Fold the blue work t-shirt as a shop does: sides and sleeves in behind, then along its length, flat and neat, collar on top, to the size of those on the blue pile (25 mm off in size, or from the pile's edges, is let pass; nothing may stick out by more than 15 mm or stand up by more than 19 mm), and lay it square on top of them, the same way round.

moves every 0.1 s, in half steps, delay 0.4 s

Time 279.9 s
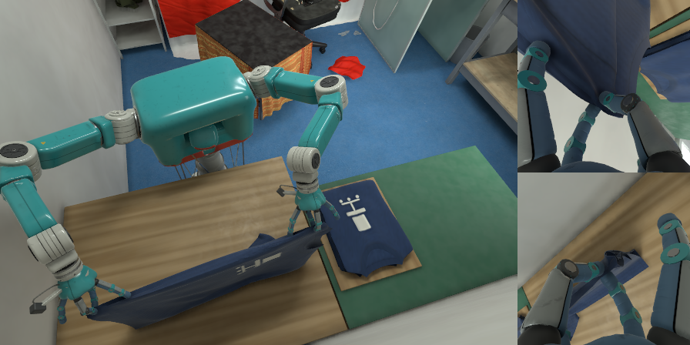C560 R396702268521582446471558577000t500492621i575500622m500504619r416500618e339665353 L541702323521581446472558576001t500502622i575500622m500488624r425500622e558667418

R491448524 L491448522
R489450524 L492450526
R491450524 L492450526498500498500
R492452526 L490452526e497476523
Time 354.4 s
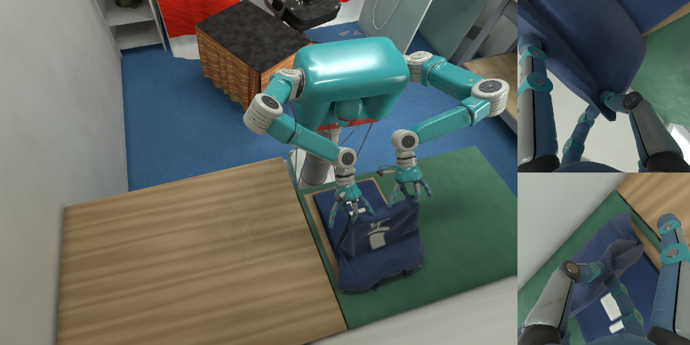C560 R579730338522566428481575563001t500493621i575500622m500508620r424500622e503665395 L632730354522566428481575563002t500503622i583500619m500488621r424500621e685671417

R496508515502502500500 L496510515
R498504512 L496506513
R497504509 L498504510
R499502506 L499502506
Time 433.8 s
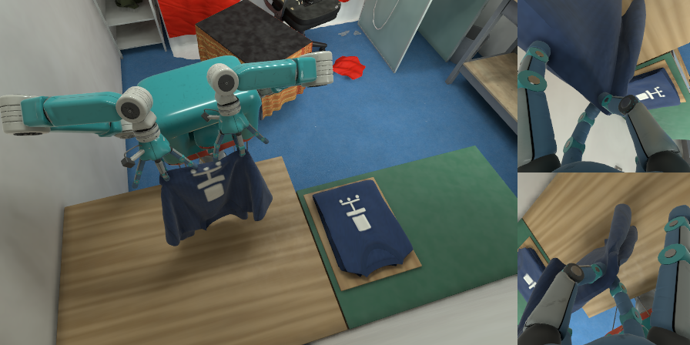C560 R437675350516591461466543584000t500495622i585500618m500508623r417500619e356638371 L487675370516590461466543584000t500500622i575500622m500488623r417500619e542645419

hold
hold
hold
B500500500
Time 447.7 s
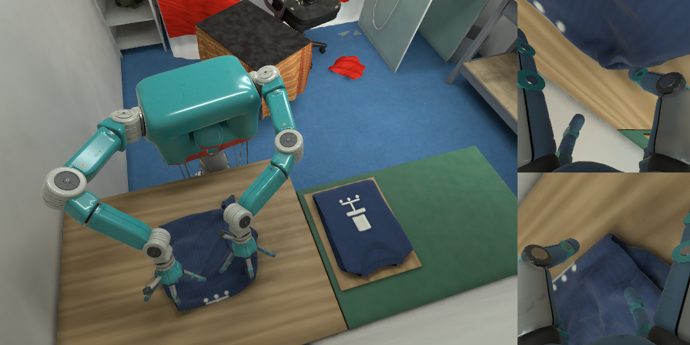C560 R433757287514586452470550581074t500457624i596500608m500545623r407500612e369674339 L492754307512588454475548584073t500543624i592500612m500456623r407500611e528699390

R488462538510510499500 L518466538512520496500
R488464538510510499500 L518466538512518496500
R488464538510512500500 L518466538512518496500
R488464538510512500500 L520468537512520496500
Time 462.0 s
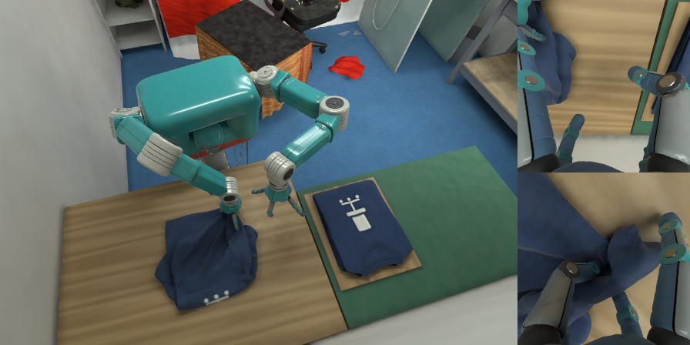C560 R474779367499600505596500528002t500492622i577500622m500507625r418500619e433665360 L517728350502600492548506588073t500543624i592500612m500456623r407500611e562682410

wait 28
R498498502
R498492500500498500500
R500484498500496500500
R500474498500494500500
R497464496498494500500
R497456494498492500500r501500500
R497448490498490500500
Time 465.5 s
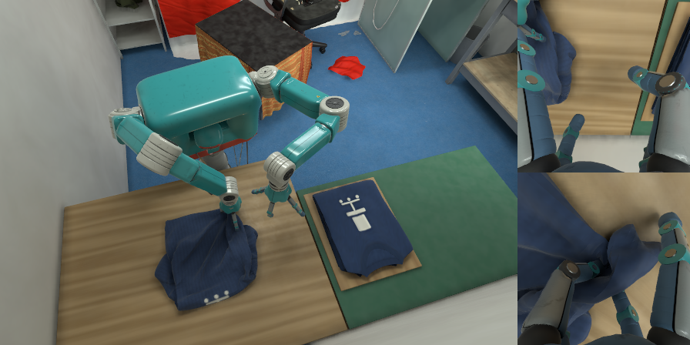C560 R474778367499600505596500529002t500492622i577500622m500507625r419500620e433665360 L517728350502600492548506588073t500543624i592500612m500456623r407500611e562682410

R494442489498488500500r501500500
R492436485498484500500r503500501
R489432481498484500500
R487432478498482498500r503500501
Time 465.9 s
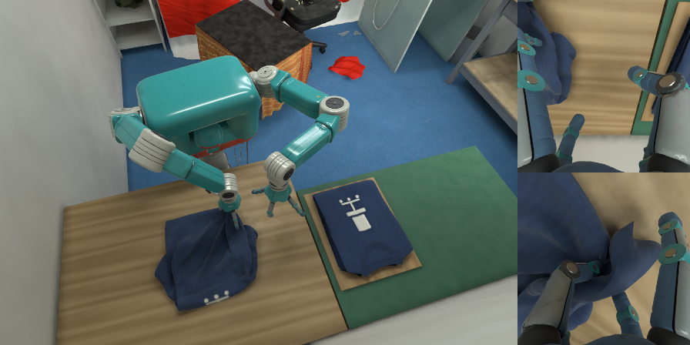C560 R474770365499600504594500535002t500492622i577500622m500507625r421500620e429660360 L517728350502600492548506588073t500543624i592500612m500456623r407500611e562682410

R486434476498480498500
R484438472496478501500
R481442468496476501500
R479444465496474501500
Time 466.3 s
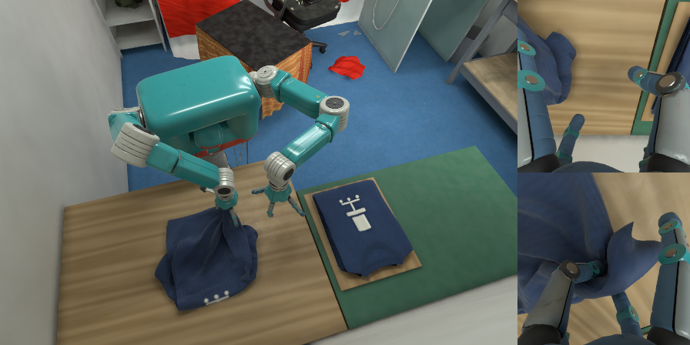C560 R471754360499600501588500547002t500492622i577500622m500507625r424500621e418651359 L517728350502600492548506588073t500543624i592500612m500456623r407500611e562682410

R474444459496472501500t500530475
R469446456496472501500
R467448452496472501500
R464452451496470501500
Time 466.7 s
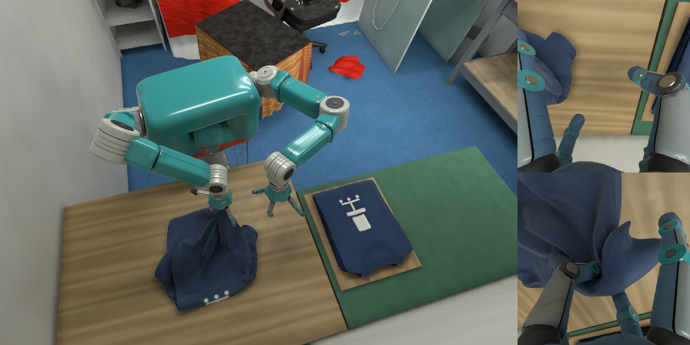C560 R468743354499600499580501560001t500492622i577500622m500507625r425500622e410648358 L517728350502600492548506588073t500543624i592500612m500456623r407500611e562682410

R462458449496470501500
R462464451496472501500
R462468451496472501500
R461474453496472501500
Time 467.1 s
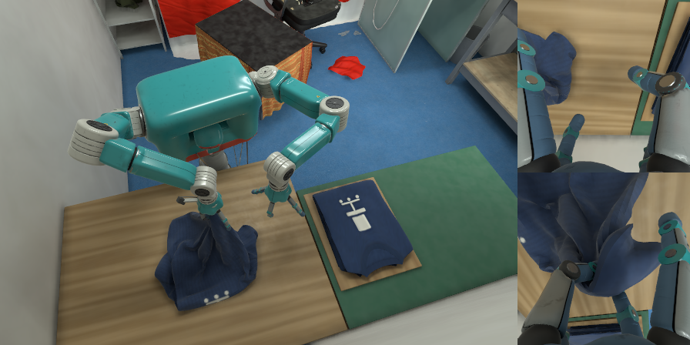C560 R461732343500600496565503576001t500492622i577500622m500507625r425500622e399645356 L517728350502600492548506588073t500543624i592500612m500456623r407500611e562682410

R461482457496472501500
R464488459494470503500
R464490461492470503500
R464490461492472503500
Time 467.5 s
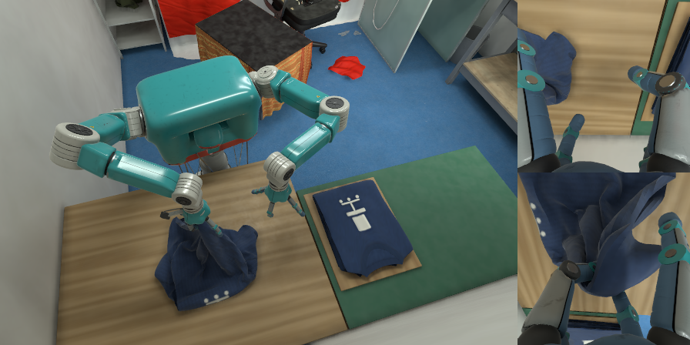C560 R453725332502600493547506588001t500492622i577500622m500507625r425500622e387646353 L517728350502600492548506588073t500543624i592500612m500456623r407500611e562682410

R462492461492472503500
R462492463490472503500
R462492463492474503500
R462494465492474503500
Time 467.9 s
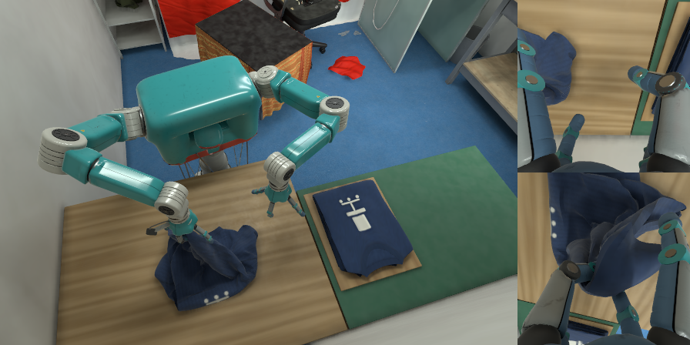C560 R445722322502599489527510596001t500492622i577500622m500507626r425500622e379649352 L517728350502600492548506588073t500543624i592500612m500456623r407500611e562682410

R465496467492474501500
R470494472494476501500
R472494476494480503500
R475496480494484503500
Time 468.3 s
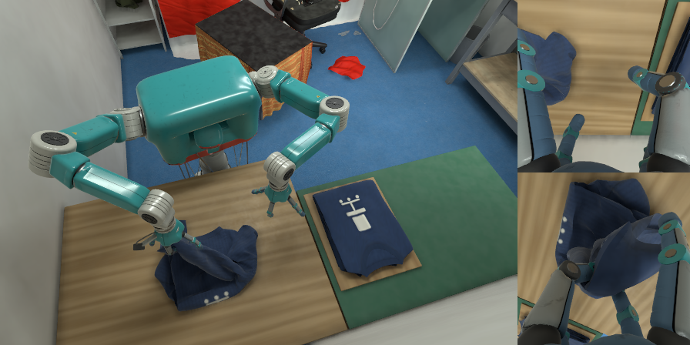C560 R437721313503599483507516598001t500492622i577500622m500507626r425500622e372651351 L517728350502600492548506588073t500543624i592500612m500456623r407500611e562682410

R477498483496486501500
R482496487496488501500
R486496490496490501500e492498503
R491496495498494500500
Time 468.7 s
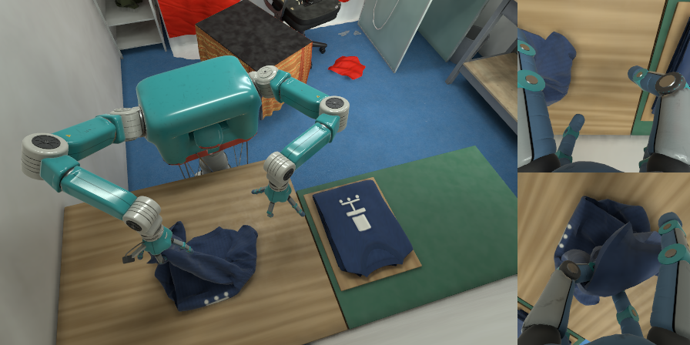C560 R430721306505598479490521597001t500492622i577500622m500507626r425500622e365653351 L517728350502600492548506588073t500543624i592500612m500456623r407500611e562682410

R496496499498496500500
hold
hold
hold
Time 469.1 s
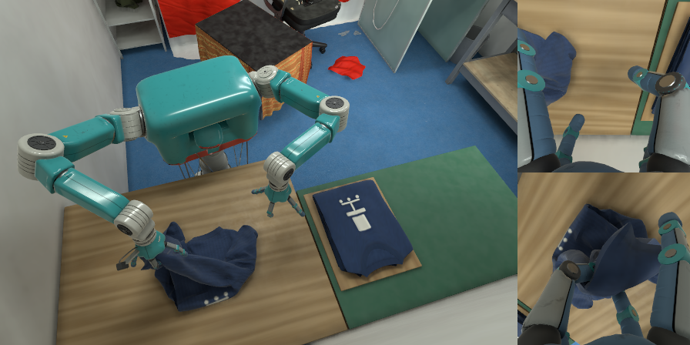C560 R427721303506597477482524595001t500492622i577500622m500507626r425500622e362654351 L517728350502600492548506588073t500543624i592500612m500456623r407500611e562682410

hold
hold
hold
hold
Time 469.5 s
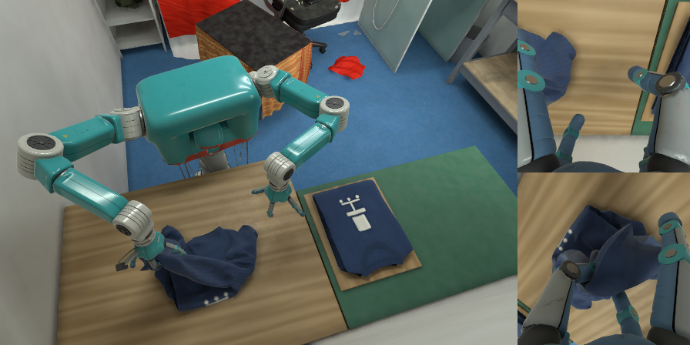C560 R427721303506597477481524595001t500492622i577500622m500507626r425500622e362654351 L517728350502600492548506588073t500543624i592500612m500456623r407500611e562682410

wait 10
Lt500493500m500507500
L498496502500498500500t500497499m500505499
L498496502500496500500t500485496i502500498m500522495r499500499
L498498502500494500500t500494500i504500496m500505500r497500497
L498498502500490500500m500503501
L496498503500488500500t500492499i504500497m500511498r497500498
L496498503500486500500t500500501i502500498m500499501r498500498
L496498503500484500500t500502500i503500497r497500497
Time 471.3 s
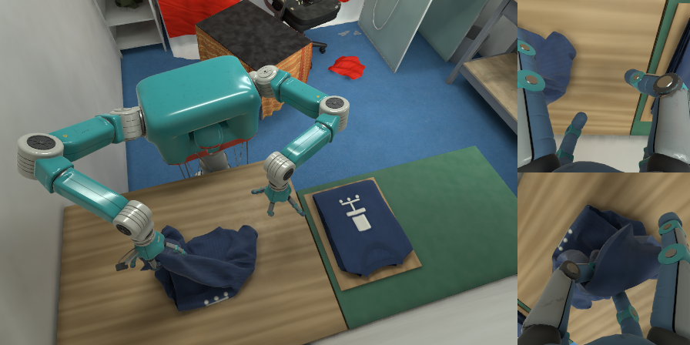C560 R427721303506597477481524595001t500492622i577500622m500507626r425500622e362654351 L517728350502600492546506588058t500537623i592500612m500465622r407500611e562682410

L496498503500482500500i503500497
L496498503500480502500t500502500
L494500503500476502500
L492500503500474502500
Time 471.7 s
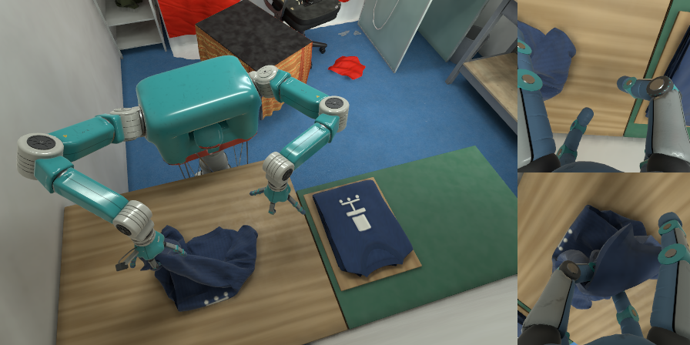C560 R427721303506597477481524595001t500492622i577500622m500507626r425500622e362654351 L516728350503600492538506592040t500528622i594500611m500474622r406500611e561682409

L492500501500472500500
L492502501500470500500
L492502501500470502500
L490504501498470502500
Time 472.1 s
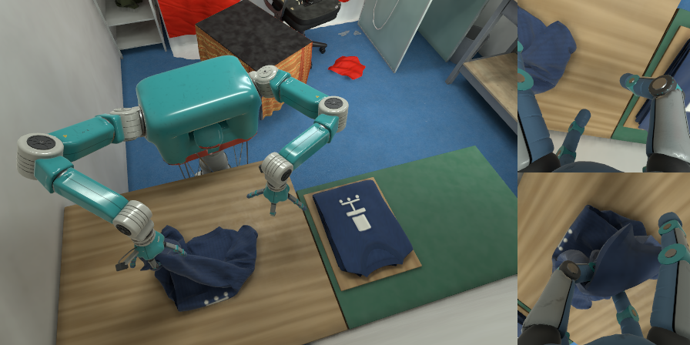C560 R427721303506597477481524595001t500492622i577500622m500507626r425500622e362654351 L516728351503600493523506597051t500533623i596500608m500468623r404500609e561681409

L490504500498470502500
L490504500500470502500
L490506500500470502500
L488508500500468500500
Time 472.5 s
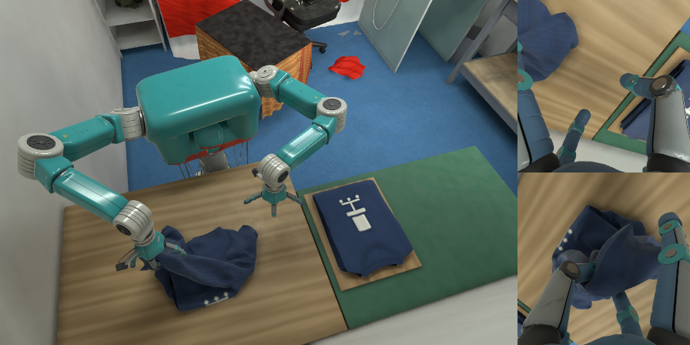C560 R427721303506597477481524595001t500492622i577500622m500507626r425500622e362654351 L514729350504600494501506600051t500533623i596500608m500468623r404500609e559681408

L488508500500468500500
L488508498500470502500
L488508498500470502500
L488510500500470502500
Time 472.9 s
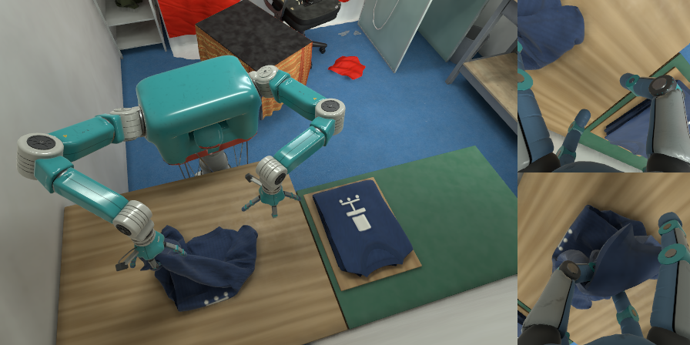C560 R427721303506597477481524595001t500492622i577500622m500507626r425500622e362654351 L512731350503600495478506597051t500533623i596500608m500468623r404500609e558682407

L486510498500470502500
L486512498500470502500
L486512498500470500500
L486514498500468500500
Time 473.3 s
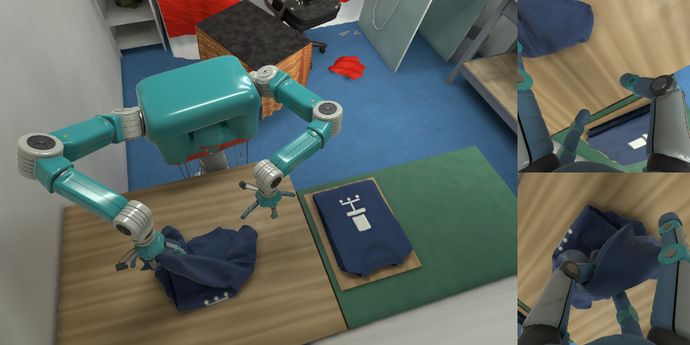C560 R427721303506597477481524595001t500492622i577500622m500507626r425500622e362654351 L509734349504600496453505588051t500533623i596500608m500468623r404500609e555683404

L485514496498468502500
L487514496498470502500
L485516496500470502500
L483518496500470502500
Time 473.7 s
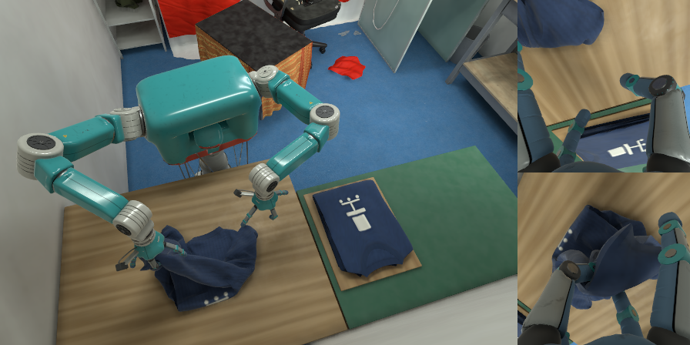C560 R427721303506597477481524595001t500492622i577500622m500507626r425500622e362654351 L506737349504600498436504577051t500533623i596500608m500468623r404500609e553684403

L485518496500470500500
L485516496500470500500
L483518496500470502500
L485520494498468502500
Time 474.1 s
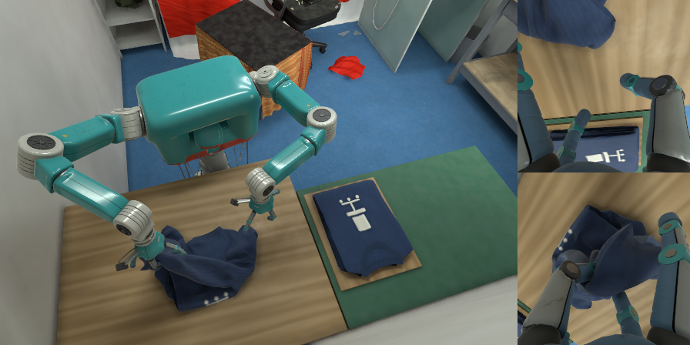C560 R427721303506597477481524595001t500492622i577500622m500507626r425500622e362654351 L503741347503600498419503559051t500533623i596500608m500468623r404500609e551686401

L485520494498468502500
L483520496500470502500
L483522496500470502500
L483524494500470500500
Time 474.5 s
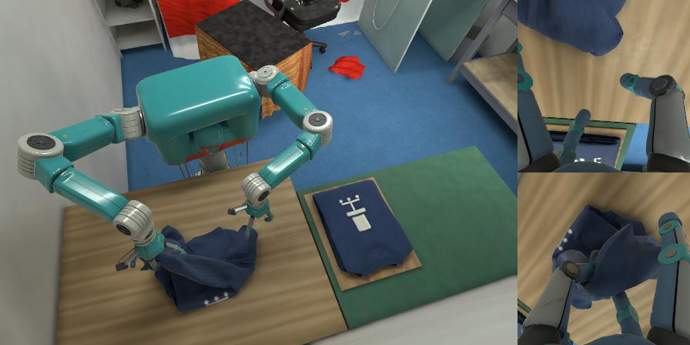C560 R427721303506597477481524595001t500492622i577500622m500507626r425500622e362654351 L500745346502600500408502539051t500533623i596500608m500468623r404500609e548688399

L485526494500472500500
L485532496500474500500
L485540496498476500500
L485546494498478500500
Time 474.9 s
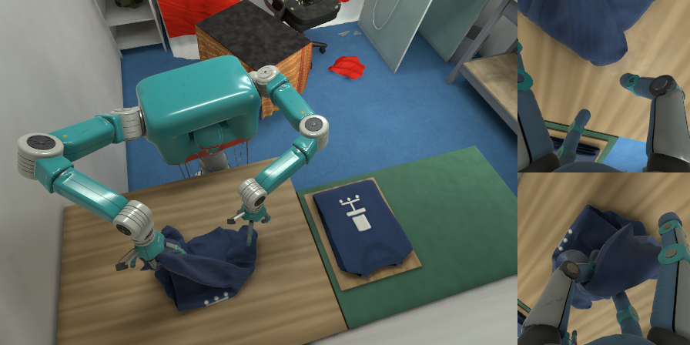C560 R427721303506597477481524595001t500492622i577500622m500507626r425500622e362654351 L496751345501600500401501516051t500533623i596500608m500468623r404500609e546691397

L485546494500482500500
L487542496500484500500
L490536498498486500500
L491532497498488500500
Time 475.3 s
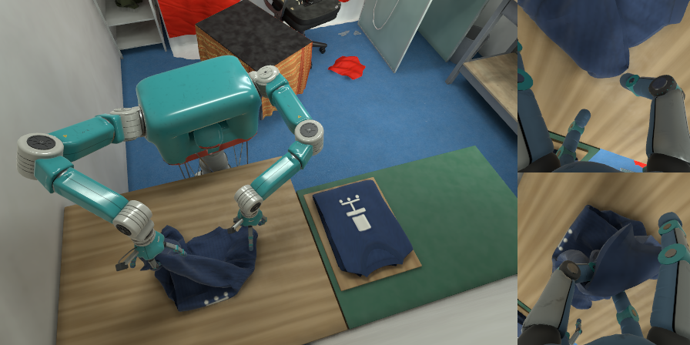C560 R427721303506597477481524595001t500492622i577500622m500507626r425500622e362654351 L493760343501600500400501493051t500533623i596500608m500468623r404500609e541697395

L491524497500490500500
L492518499500492500500
L496510501
L498504502500498500500
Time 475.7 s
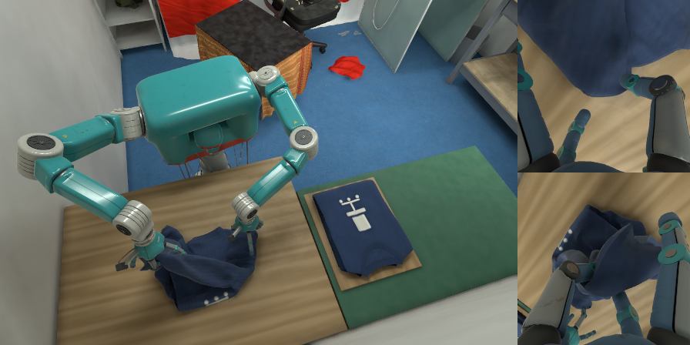C560 R427721303506597477481524595001t500492622i577500622m500507626r425500622e362654351 L490769342501600500402501482051t500533623i596500608m500468623r404500609e539701394

L498500500
hold
hold
hold
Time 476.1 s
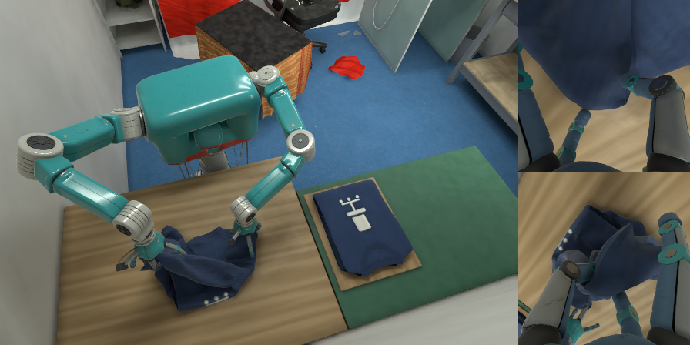C560 R427721303506597477481524595001t500492622i577500622m500507626r425500622e362654351 L489774341501600500403501476051t500533623i596500608m500468623r404500609e537704393

L500502502
L500512502
L500520502
L500522502
L498516502
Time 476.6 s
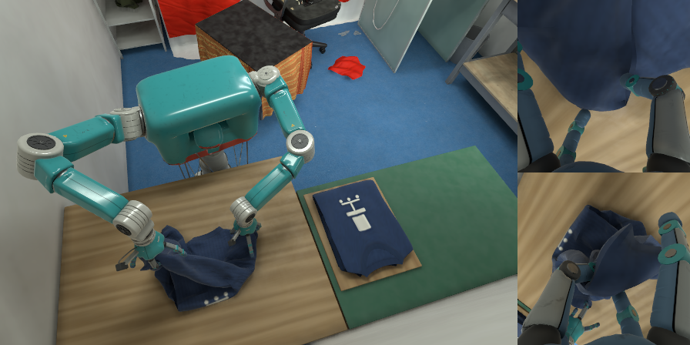C560 R427721303506597477481524595001t500492622i577500622m500507626r425500622e362654351 L489774341501600500403501476051t500533623i596500608m500468623r404500609e536704393

L498510502
hold
L502504502
hold
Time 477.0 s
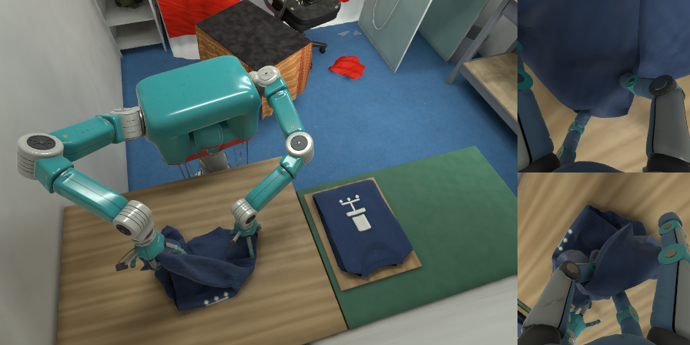C560 R427721303506597477481524595001t500492622i577500622m500507626r425500622e362654351 L489778341501600500403501476051t500533623i596500608m500468623r404500609e536707393

Lt500502502
hold
hold
L500504502t500503501
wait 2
L503504504t500496501m500505500
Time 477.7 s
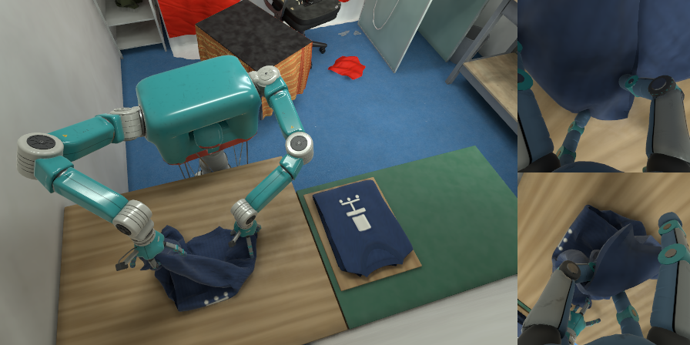C560 R427721303506597477481524595001t500492622i577500622m500507626r425500622e362654351 L489778341500600500403500476050t500531623i596500608m500468623r404500609e536707393

Lt500496500
Lt500495500m500505500
L502504502t500494500m500505500
Lm500505500
L503502504t500495500m500505500
Lt500495500m500506500
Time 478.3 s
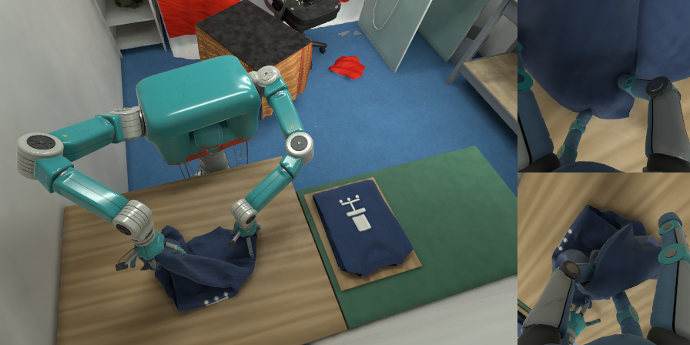C560 R427721303506597477481524595001t500492622i577500622m500507626r425500622e362654351 L488778341500600499403499476044t500529623i596500608m500471623r404500609e536707393

L503504504t500495500m500506500
Lt500495500m500506500
Lt500496500m500506499
Lt500496500m500506499
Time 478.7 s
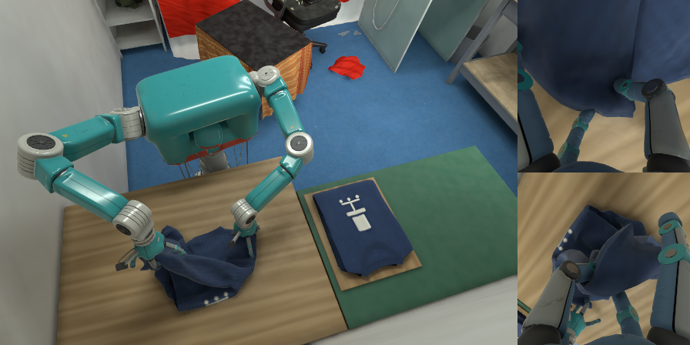C560 R427721303506597477481524595001t500492622i577500622m500507626r425500622e362654351 L488778341500600500403500476034t500524623i596500608m500476623r404500609e536707393

Lt500496501m500506500
Lt500496500
Lt500496500m500505500
Lt500495500m500506500
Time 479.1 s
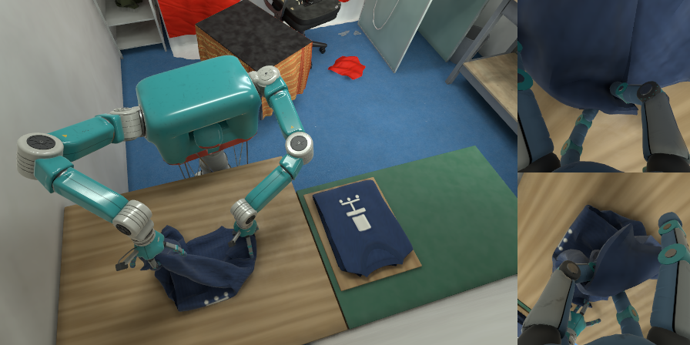C560 R427721303506597477481524595001t500492622i577500622m500507626r425500622e362654351 L488778341500600500403500476022t500518623i596500608m500483623r404500609e536707393

Lm500506500
Lt500496501m500506500
Lt500496500m500506499
L502504502t500501500m500508501
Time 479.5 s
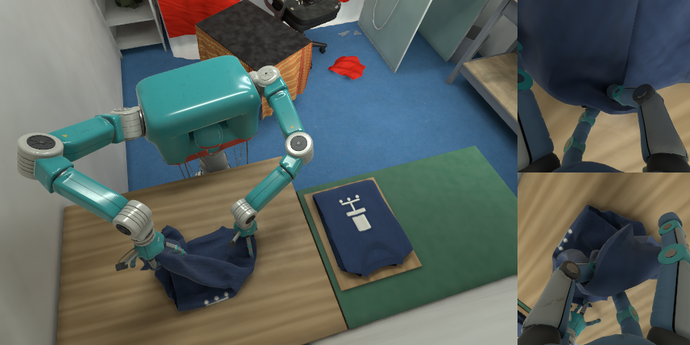C560 R427721303506597477481524595001t500492622i577500622m500507626r425500622e362654351 L488778341500600500403500476010t500513623i596500608m500489624r404500609e536707393

Lm500508501
Lt500499500m500509499
L500504502t500485492i498500502m500520483r502500502
Lt500473482i496500504m500533464r504500504
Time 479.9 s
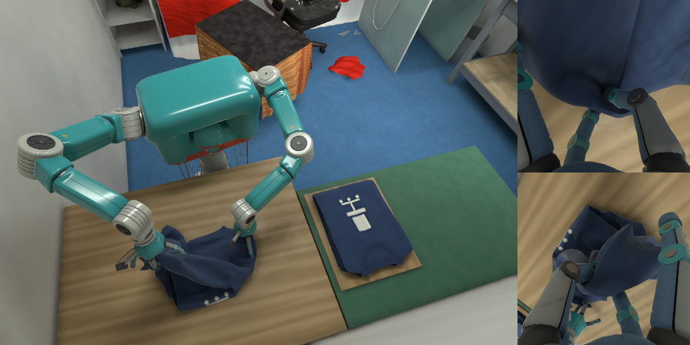C560 R427721303506597477481524595001t500492622i577500622m500507626r425500622e362654351 L488778341500600500403500476002t500509623i596500608m500494625r404500609e536707393

Lt500467472i495500504m500540447r505500504
Lt500470474i495500504m500541449r505500504
Lt500471475i495500504m500542450r505500504
Li495500504r505500504
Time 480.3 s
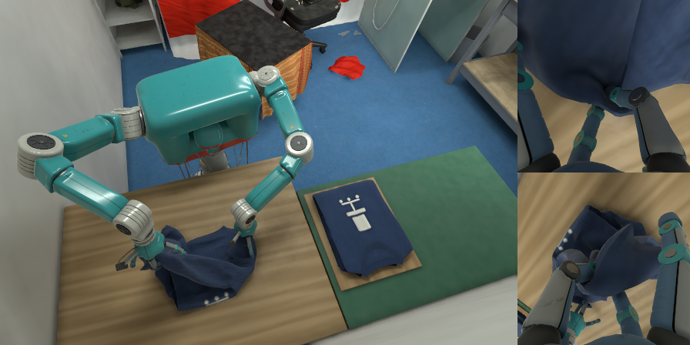C560 R427721303506597477481524595001t500492622i577500622m500507626r425500622e362654351 L489778341501600500403500476000t500510623i596500609m500496626r405500609e536707393

Li494500504r506500504
Li494500504r506500504
Li494500504
Li494500503r505500503
